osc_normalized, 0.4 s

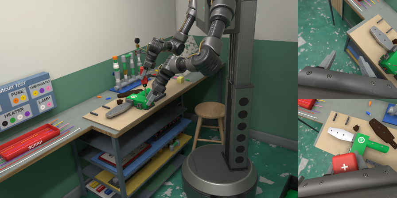R 511 32 240, 48 -5 -88, -10 -100 0, 42. L 479 290 187, 58 0 -81, 0 -100 0, 69. Base. Camera 455 1618 797, 1 -91 -41, -100 2 -8

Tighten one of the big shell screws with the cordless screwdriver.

[0.005, 0.005, -0.009, 0.000, 0.000, 0.000, 0.42, 0.000, 0.000, 0.000, 0.000, 0.000, 0.000, -0.26, 0.000, 0.000, 0.000]
